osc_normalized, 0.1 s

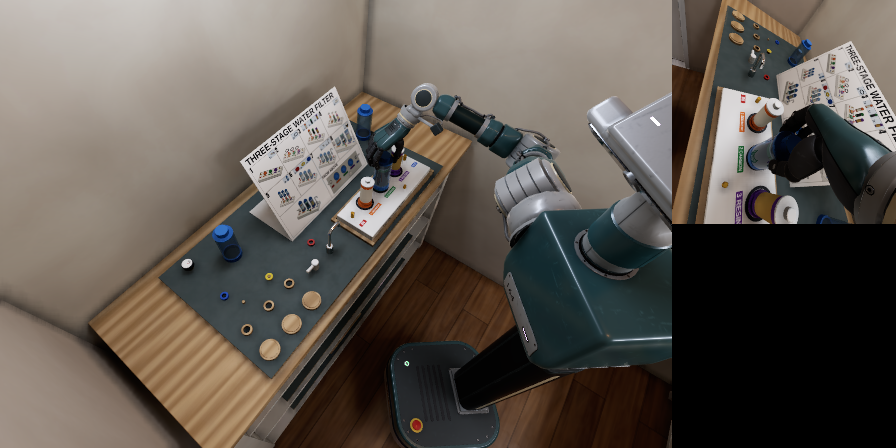R 242 -548 168, 0 0 -100, 94 35 0, 47, tips 16 16 125, 20 76 125, 4 81 125, -13 75 122, -28 73 109. Base. Camera 429 215 954, -2 -57 -82, -100 5 0

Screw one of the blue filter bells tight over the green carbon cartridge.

[0.009, -0.001, 0.000, 0.001, 0.006, -0.317, 0.32, 0.000, 0.000, 0.000, 0.000, 0.000, 0.000, 0.000, 0.000, 0.000, 0.000, 0.000, 0.000, 0.000, 0.000, 0.000, 0.000, 0.000, 0.000]
